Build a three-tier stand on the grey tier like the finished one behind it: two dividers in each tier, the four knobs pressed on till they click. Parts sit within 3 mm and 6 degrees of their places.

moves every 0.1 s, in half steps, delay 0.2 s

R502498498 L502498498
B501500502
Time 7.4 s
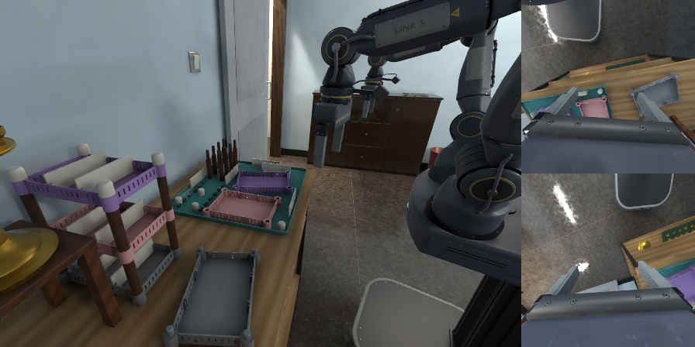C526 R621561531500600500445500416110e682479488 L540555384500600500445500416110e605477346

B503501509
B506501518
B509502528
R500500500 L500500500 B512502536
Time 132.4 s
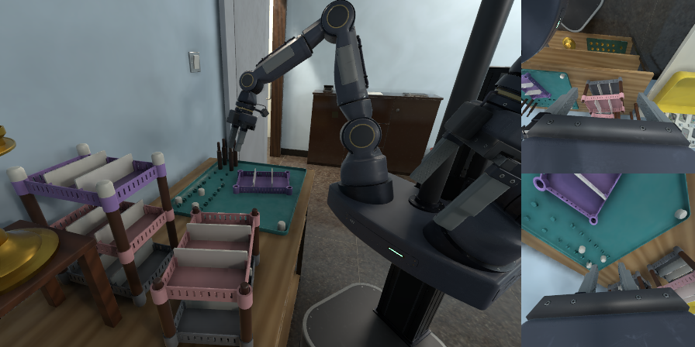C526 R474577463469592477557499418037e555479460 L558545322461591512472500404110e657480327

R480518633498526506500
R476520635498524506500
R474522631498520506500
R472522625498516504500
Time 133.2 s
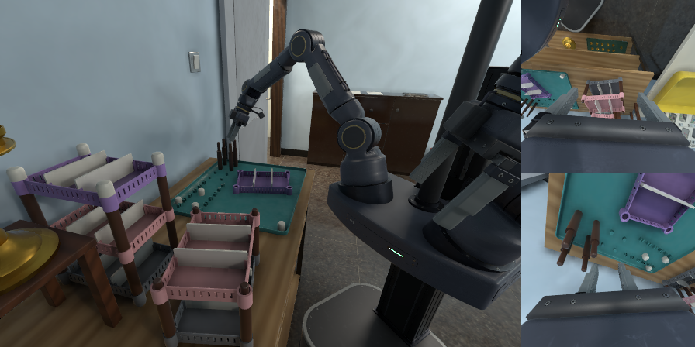C526 R463587517457589485533500406037e535496476 L558545322461591512472500404110e657480327

hold
R500500498
hold
hold
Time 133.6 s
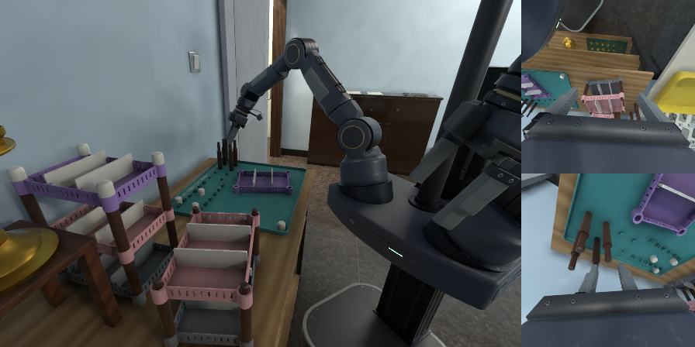C526 R462589520457589485533500406037e534499478 L558545322461591512472500404110e657480327

hold
hold
hold
R502498496
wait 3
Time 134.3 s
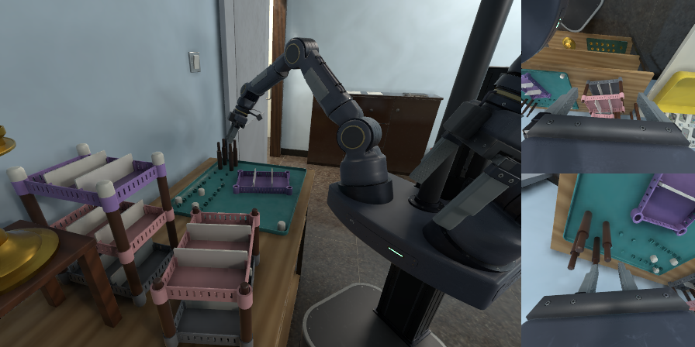C526 R462589519457589485533500406037e534498478 L558545322461591512472500404110e657480327

R502514498
R502530498
R500544498
R500548500
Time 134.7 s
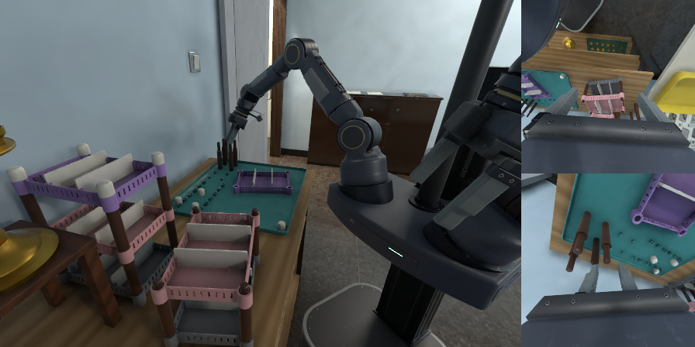C526 R462593519457589485533500406037e533500479 L558545322461591512472500404110e657480327

R500538500
R500524498500500500464
hold
R502500500
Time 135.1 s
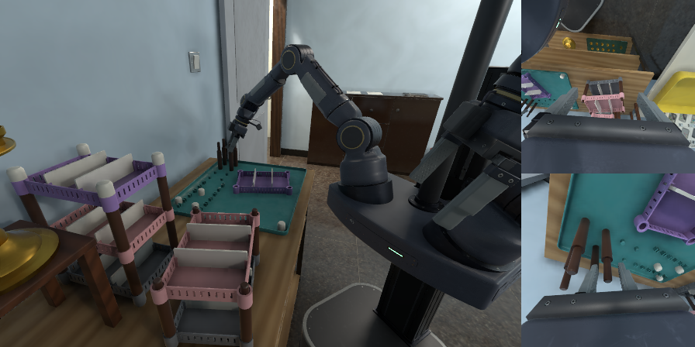C526 R461601519457589485533500406037e531504481 L558545322461591512472500404110e657480327

hold
hold
hold
hold
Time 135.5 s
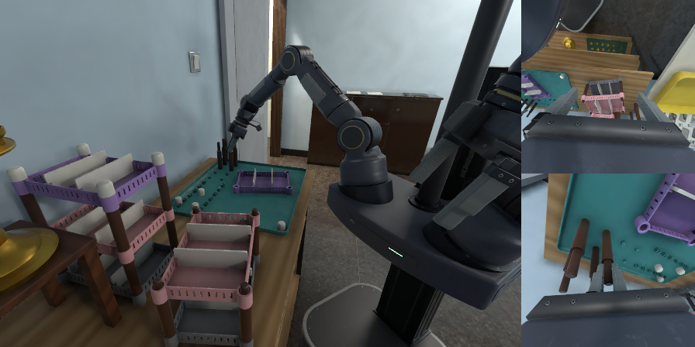C526 R462602519457589485533500406013e530504481 L558545322461591512472500404110e657480327

hold
R502476498
R502452496
R501442480
R500446458
R498450424500498500500
